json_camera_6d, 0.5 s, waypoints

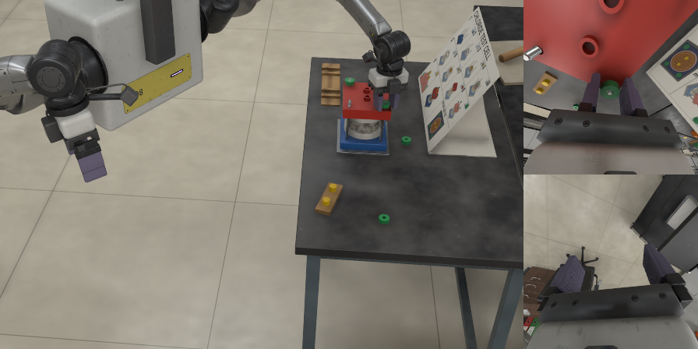R -302 -28 1308, 14 81 57, 45 46 -77, 94. L 339 -195 2092, 0 79 61, 96 -17 22, 33. Base. Camera 2088, 0 -79 -61
{"right": {"position": [-0.302, -0.028, 1.308], "rotation": [0.883, -0.363, 0.298, 0.448, 0.461, -0.765], "gripper": 0.094}, "left": {"position": [0.339, -0.195, 2.092], "rotation": [-0.277, -0.587, 0.761, 0.961, -0.168, 0.220], "gripper": 0.033}, "base": [0.000, 0.000, 0.000]}

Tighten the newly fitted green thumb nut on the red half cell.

{"right": {"position": [-0.302, -0.028, 1.308], "rotation": [0.883, -0.363, 0.298, 0.448, 0.462, -0.765], "gripper": 0.094}, "left": {"position": [0.339, -0.195, 2.092], "rotation": [-0.276, -0.587, 0.761, 0.961, -0.168, 0.219], "gripper": 0.016}, "base": [0.000, 0.000, 0.000]}
